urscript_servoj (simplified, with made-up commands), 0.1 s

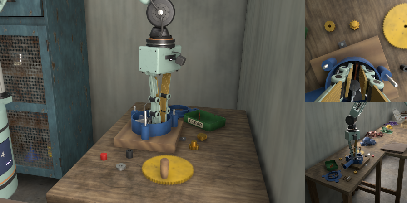R joints -9 32 114 0 34 38, 703 112 79, 0 0 -100, -47 -88 0, 18. Torso joints 30. Base. Camera 877 -734 407, -22 93 -30, 97 23 1
servoj([-0.1654, 0.5620, 1.9920, -0.0009, 0.5895, 0.6594])
rq_move(229)
set_torso([0.030])
set_base([0.000, 0.000, 0.0000])

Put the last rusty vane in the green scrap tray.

servoj([-0.1649, 0.5638, 1.9949, -0.0013, 0.5824, 0.6592])
set_base([0.000, 0.000, 0.0001])
